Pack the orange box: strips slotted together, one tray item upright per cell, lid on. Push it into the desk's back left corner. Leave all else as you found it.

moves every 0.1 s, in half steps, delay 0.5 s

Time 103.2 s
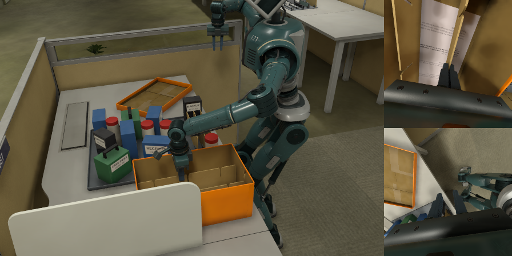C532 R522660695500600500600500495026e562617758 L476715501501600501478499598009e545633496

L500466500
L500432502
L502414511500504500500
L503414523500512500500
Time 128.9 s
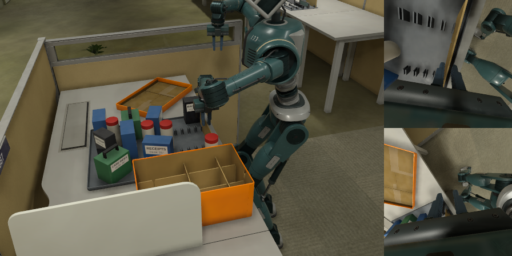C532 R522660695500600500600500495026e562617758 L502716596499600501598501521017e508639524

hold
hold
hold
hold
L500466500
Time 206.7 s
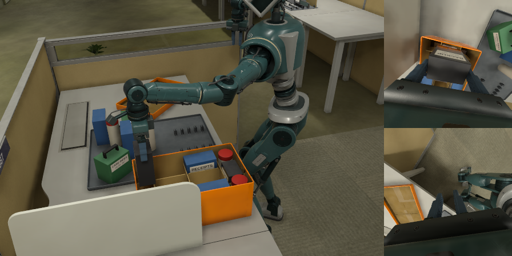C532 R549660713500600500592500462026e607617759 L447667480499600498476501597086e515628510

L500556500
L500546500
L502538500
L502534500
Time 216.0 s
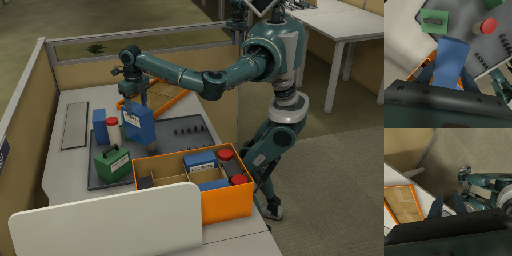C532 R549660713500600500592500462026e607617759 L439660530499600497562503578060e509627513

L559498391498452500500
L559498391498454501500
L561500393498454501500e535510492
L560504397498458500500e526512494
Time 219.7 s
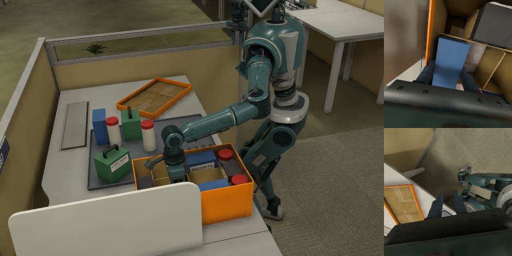C532 R549660713500600500592500462026e607617759 L473704469502600490478510597060e542637501

L500500500
hold
hold
L500464500
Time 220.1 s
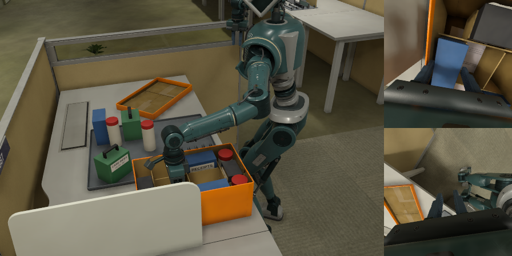C532 R549660713500600500592500462026e607617759 L473704469501600490478510597065e542637501

L500428500500500500503
L497412503504492501500
L492418506508484502505e489500502
L488458507512480501500
L487500509512478501500
L492514506508484502500
hold
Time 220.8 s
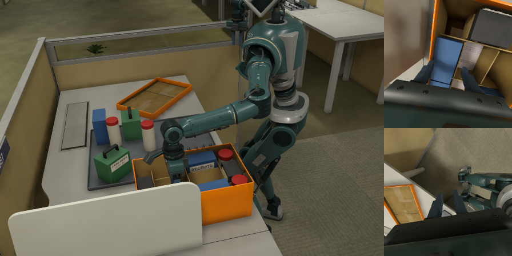C532 R549660713500600500592500462026e607617759 L473694469501600491477509597068e542635500

L500502500
hold
B500500499
B500500493
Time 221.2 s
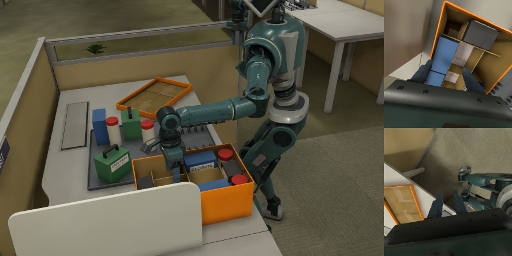C532 R549660713500600500592500462026e607617759 L471687470501600498464502593073e540636501

B500500483
B500500471
B500500459
B500500448
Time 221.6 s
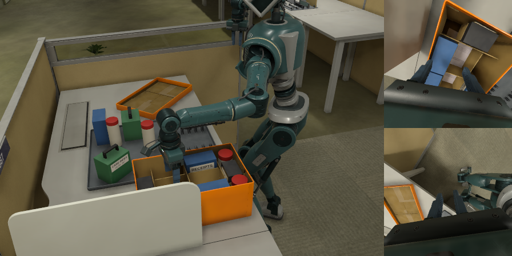C532 R549660713500600500592500462026e607617759 L471688471500600499462501592073e540636501

B500500439
B500500432
B500500427
B500500424
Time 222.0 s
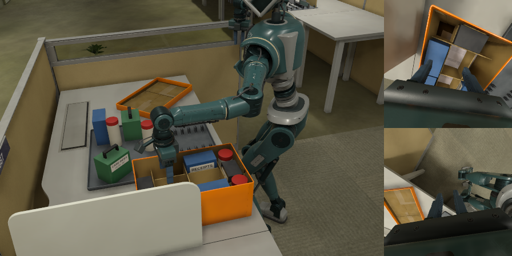C532 R553660715500600500591500458026e614617758 L463688476500600499466501594073e534636503

B500500423
B500500424
B500500428
B500500433
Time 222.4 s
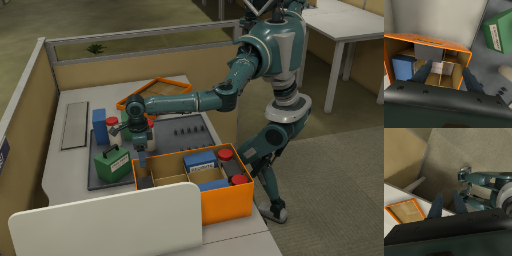C532 R572660720500600500580500440026e644617748 L435688505500600499486501599073e507636519

B500500440
B500500448
B500500458
B500500470
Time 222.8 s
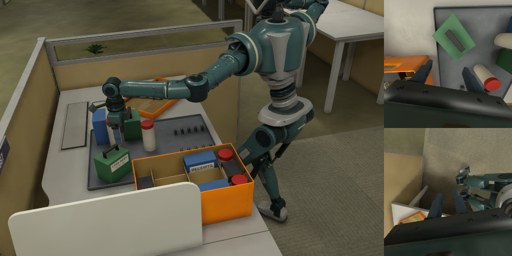C532 R594660720500600500564500423026e670617732 L412688543500600499509501600073e485636540

B500500482
hold
hold
hold
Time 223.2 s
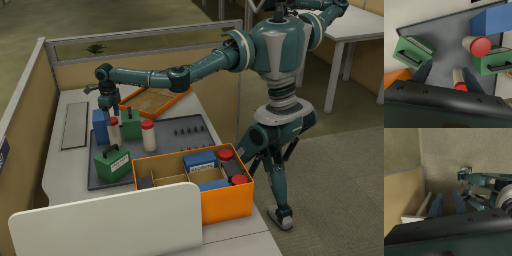C532 R609660718500600500551500414026e683617720 L401688571500600499525501597073e474636554

hold
hold
L491510529
L481520555
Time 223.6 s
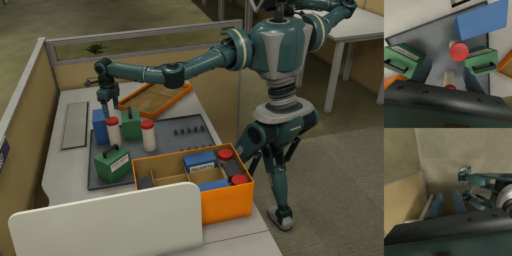C532 R615660716500600500546500411026e689617713 L398688583500600499531501595073e470636561

L479522561500502500500
L482518547
L490510526
hold
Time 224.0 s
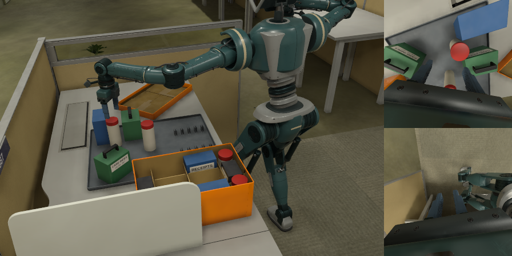C532 R615660716500600500546500411026e689617714 L398688583499600499530501595073e470636561

L500500502
hold
hold
L500516490500498500500
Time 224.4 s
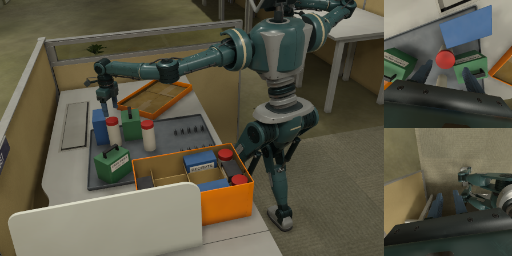C532 R615660716500600500546500411026e689617714 L394693595499600499531501595073e465634568

L502534482
L502544484498498500500
L500542492
L500534498
L500524498
L500512500
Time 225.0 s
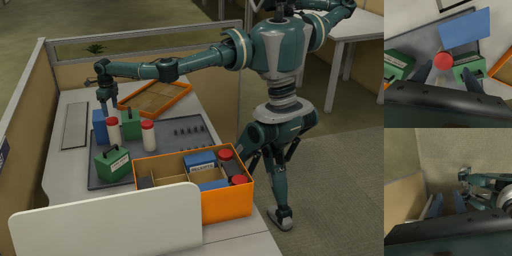C532 R615660716500600500546500411026e689617714 L394695594499600499530501595073e465634568

hold
hold
L500500500500500500495
hold
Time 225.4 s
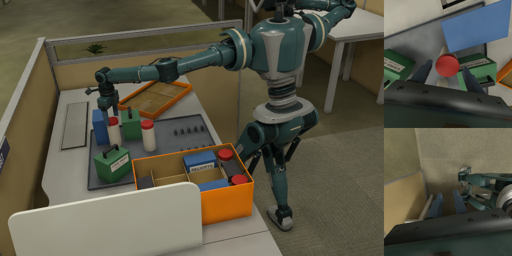C532 R615660716500600500546500411026e689617714 L394703592500600498530502595073e464634569

hold
L500500500500500500495
hold
L500500500500500500495
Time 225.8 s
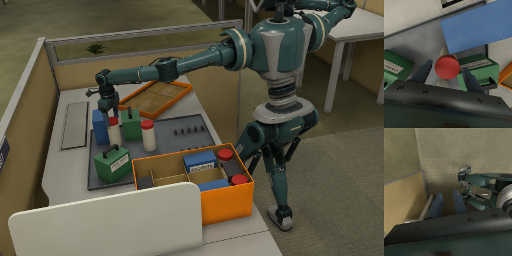C532 R615660716500600500546500411026e689617714 L394704592500600498530502595073e464633570

hold
L500500500500500500495
hold
L500500500500500500495
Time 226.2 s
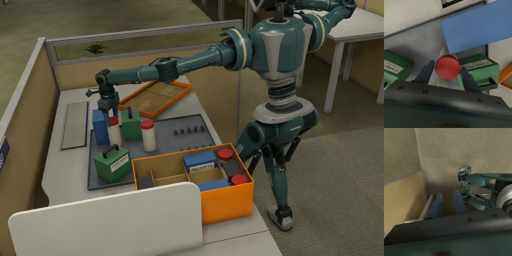C532 R615660716500600500546500411026e689617714 L394704592500600498530502595063e464633570

hold
hold
L500500500500500500505
hold
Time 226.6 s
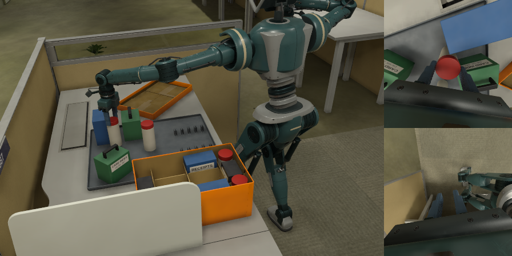C532 R615660716500600500546500411026e689617714 L394704592500600498530502595054e464633570

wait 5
L500464498
L500428498
L500404500e506504493
L500400500
L498398500500502500500
L499398498500504500500
L499398498500510500500
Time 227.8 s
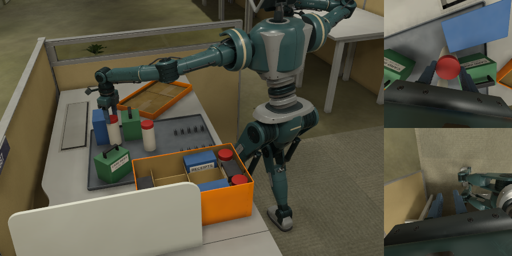C532 R615660716500600500546500411026e689617714 L394699592500600498530502595054e464633569

L495402495500520500500
L493414488498538501500
L490428483498554501500
L488458481498564501500
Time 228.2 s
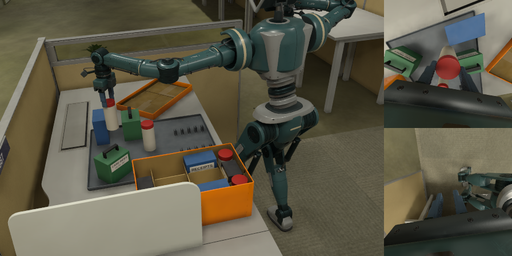C532 R615660716500600500546500411026e689617714 L394675592499600499531501595054e464633569

L488490481497566503500
L490512483497554503500
L493520486498538501500
L498514493498520500500
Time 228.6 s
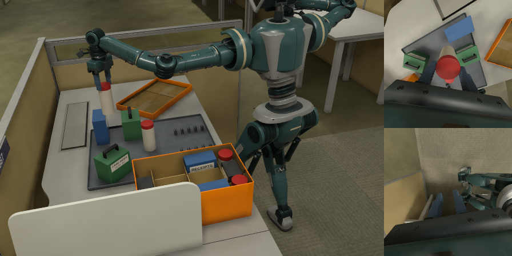C532 R615660716500600500546500411026e689617714 L392656589498600499555502584054e461629575

L500506498500506500500
hold
hold
B500500501
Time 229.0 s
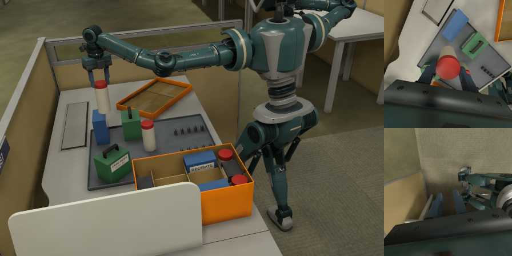C532 R615660716500600500546500411026e689617714 L390656586497600498583504556054e461629575

B500500507
B499501519
B498502532
B498503544
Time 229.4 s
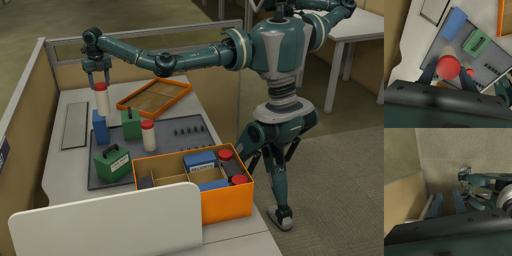C532 R615660716500600500546500411026e689617714 L390657585497600498585504553054e461629575

B497503555
B497504565
B496504570
B496504574
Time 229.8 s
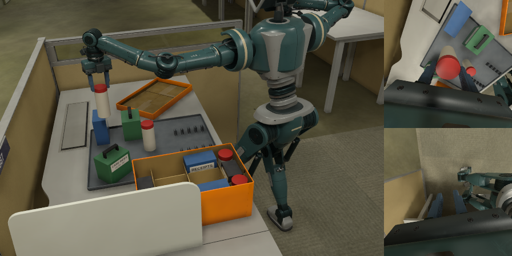C532 R610660717500600500550500414026e684617718 L392657575497600498582504558054e464629568

B496504575
L500498500 B496504574
B496504569
B497503564
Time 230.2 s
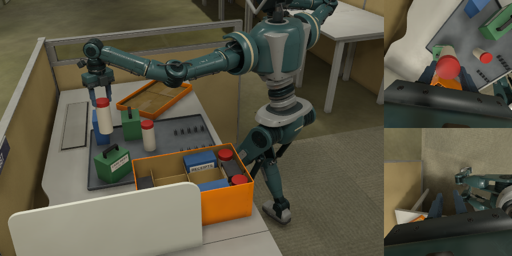C532 R594660718500600500564500423026e670617729 L402657543497600497571504570054e472629551

B497503555
B498503544
B499502532
B499501520
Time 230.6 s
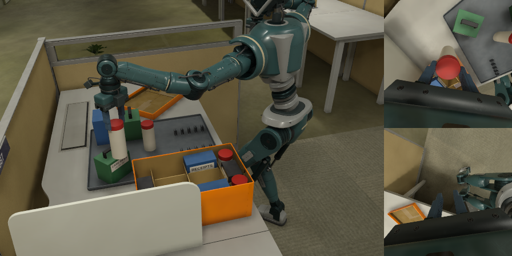C532 R570660714500600500581500441026e638617745 L427657497498600497552504585054e496629519

hold
hold
hold
hold
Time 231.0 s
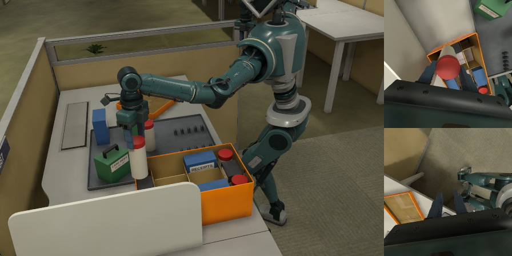C532 R558660710500600500588500453026e620617750 L446657475498600497540504592054e511629506

hold
L509510473
L515522446
L516524440500498500500
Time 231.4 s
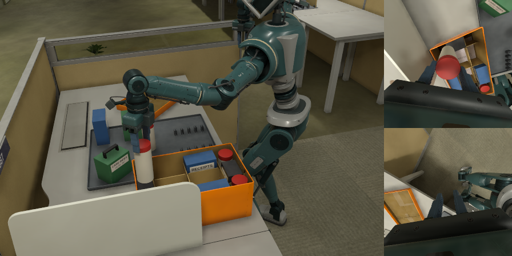C532 R557660709500600500589500454026e619617750 L448657473498600497538504592054e512629505

L513518454
L506510475
L502504490
hold
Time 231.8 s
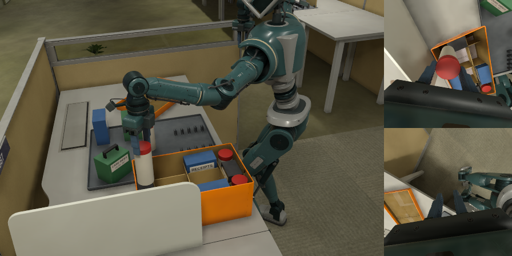C532 R557660709500600500589500454026e619617750 L449658469498600497538504592054e512629505

hold
hold
L495504503500502498500
L488514505
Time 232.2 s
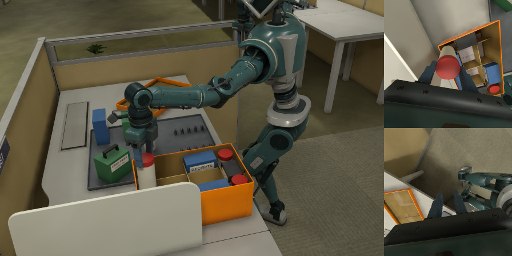C532 R557660709500600500589500454026e619617750 L452662461498600497538504593054e510628507

L490530506
L497548503
L502558500
L500560500
L500550500
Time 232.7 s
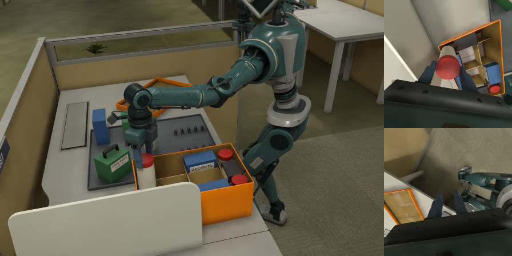C532 R557660709500600500589500454026e619617750 L450663461499600497539503592054e508628507

L500540500
L500538502
L499542504
L501550504
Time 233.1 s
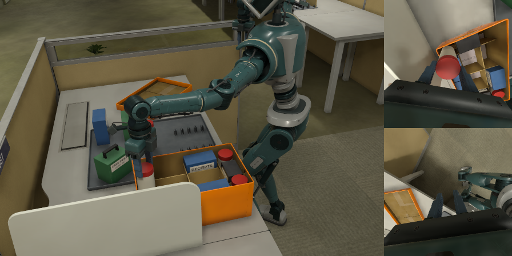C532 R557660709500600500589500454026e619617750 L450675461499600497538503592054e512630505

L501556504
L499554504
L498548501
L498542500
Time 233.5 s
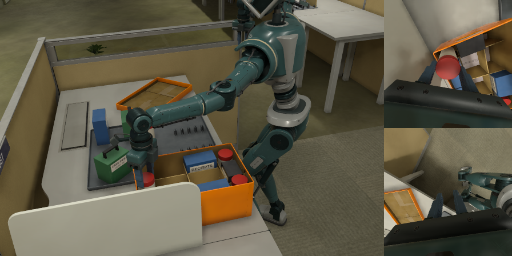C532 R557660709500600500589500454026e619617750 L450685462499600497538503592054e514631504

L498538500
L500528500
L500520498
L500510500
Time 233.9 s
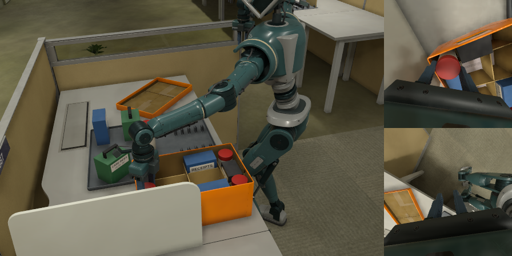C532 R557660709500600500589500454026e619617750 L450695463499600497539503592054e514631504

hold
hold
hold
L500500500
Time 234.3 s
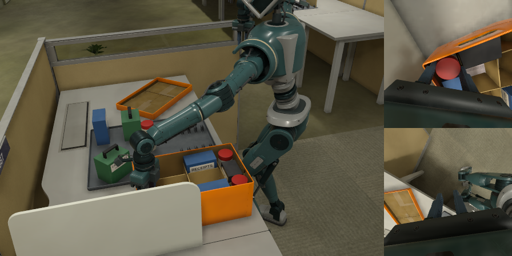C532 R557660709500600500589500454026e619617750 L450703462499600497538503592054e511632506

hold
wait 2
L500502500500500500510
L498502500500500500506
L498502501
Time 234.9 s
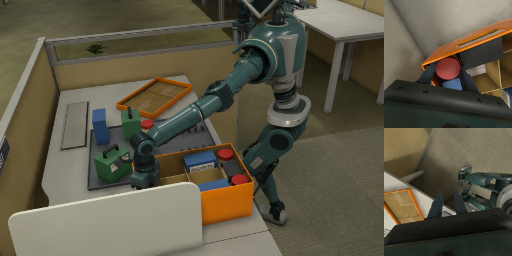C532 R557660709500600500589500454026e619617750 L450703462499600497539503592054e511632506

hold
hold
hold
L498472500
L498442501500502500503
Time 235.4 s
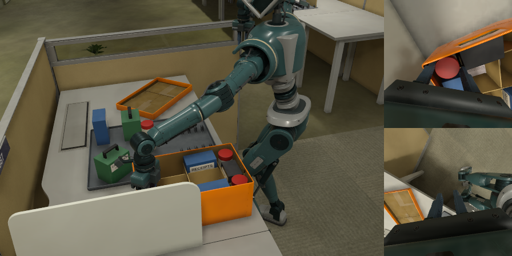C532 R557660709500600500589500454026e619617750 L450703462499600497538503592060e511632506

L492424506498508500500
L482424516498516500512
L459446533496532501500
L444474546495546503505
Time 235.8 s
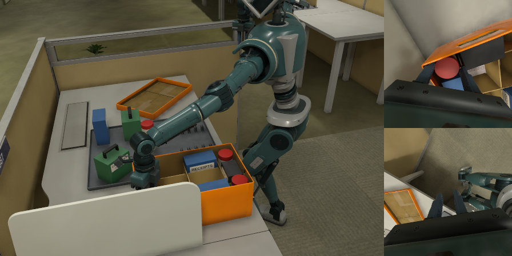C532 R557660709500600500589500454026e619617750 L450703462500600497539503592060e511632506

L449500541495542503500
L466516529498528501500
L484516515500514502500
hold
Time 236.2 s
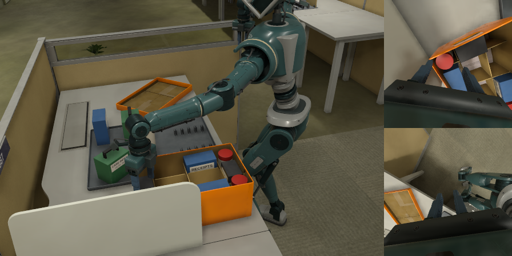C532 R557660709500600500589500454026e619617750 L447687465499600496547504588072e512631505

L500500500500500500500
hold
hold
hold
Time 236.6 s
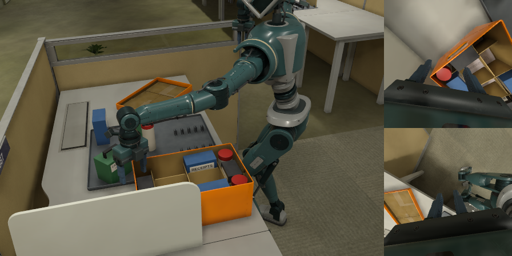C532 R557660709500600500589500454026e619617750 L437688473496600494568507573077e508631508

B501500493
B502499481
B503498467
B504497455
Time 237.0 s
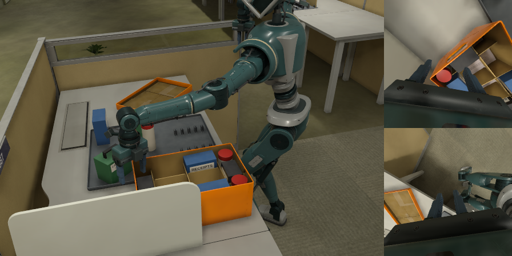C532 R557660709500600500589500454026e619617750 L437688473496600494569507572077e508631508

B506496444
B507496436
B507495430
B507495426
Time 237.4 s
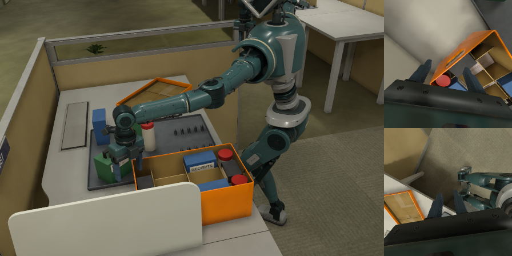C532 R560660711500600500587500451026e622617749 L432688479496600495571507570077e505631510

B507495425
B507495427
B507495431
B506496438
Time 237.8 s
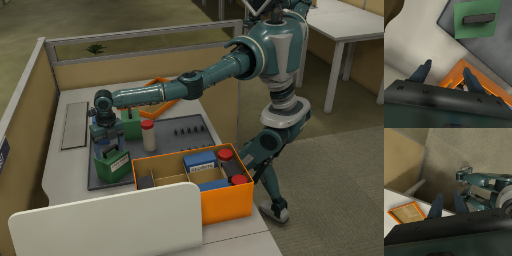C532 R574660717500600500577500436026e641617744 L408688511495600495582507557077e487631527

B505497447
B504498458
B503498469
B502499483
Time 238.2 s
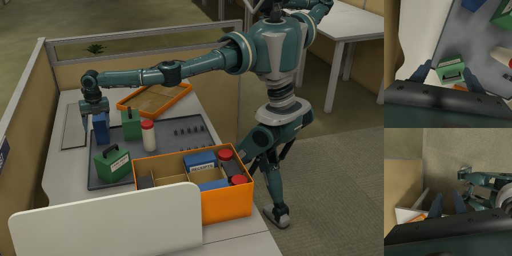C532 R595660720500600500561500421026e666617732 L387688556494600497593507537077e468631555

hold
hold
hold
hold
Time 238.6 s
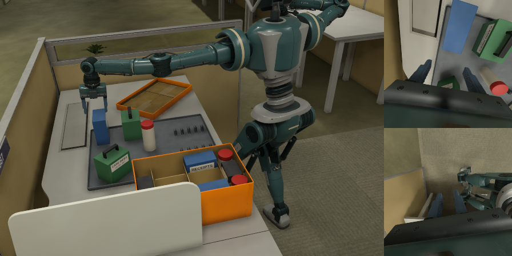C532 R610660720500600500547500412026e684617718 L378688591493600497597507522077e456631580

hold
L491512537500502500500
L485522572
L484524583500502500500
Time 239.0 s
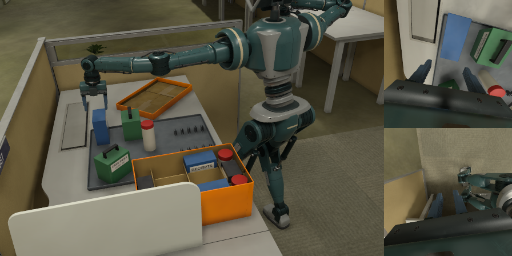C532 R611660720500600500547500412026e685617718 L378688593493600498598507521077e456631582

L486518565500502500500
L491510537
L497504514
L500500502
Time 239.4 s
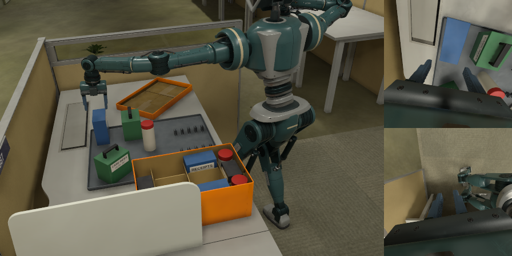C532 R611660720500600500547500412026e685617718 L377689598493600498598507520077e455631583

hold
hold
hold
L501520486
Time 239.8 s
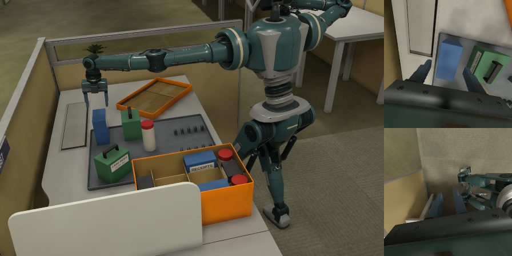C532 R611660720500600500547500412026e685617718 L375693610493600498598507519077e451633595

L504540476502498500500
L503550480
L500550492
L500540500
L500526502
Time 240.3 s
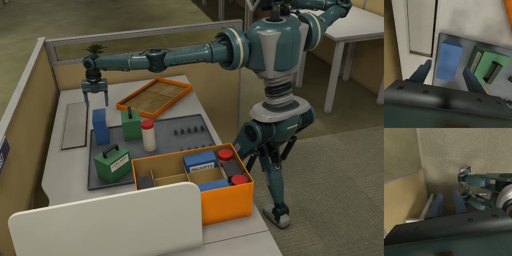C532 R611660720500600500547500412026e685617718 L375694609493600498598507519077e452633594

L500512500
hold
hold
L500500500500498500495
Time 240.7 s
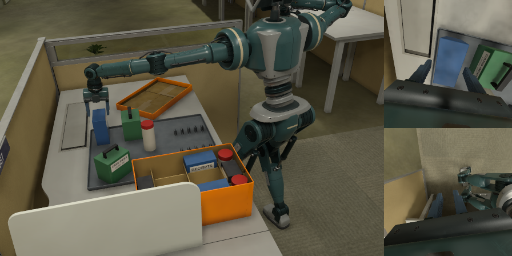C532 R611660720500600500547500412026e685617718 L375704606493600499598507520077e452635594

hold
L500500500500500500495
hold
L500500500500500500495
hold
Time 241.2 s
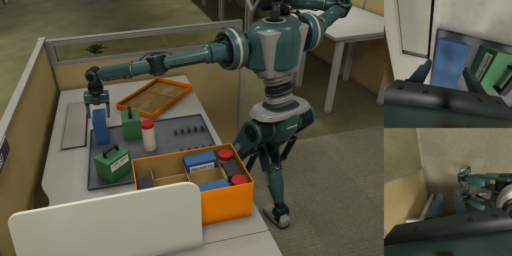C532 R611660720500600500547500412026e685617718 L375706606493600499598507520077e452637595

L500500500500500500495
hold
L500500500500500500495
hold
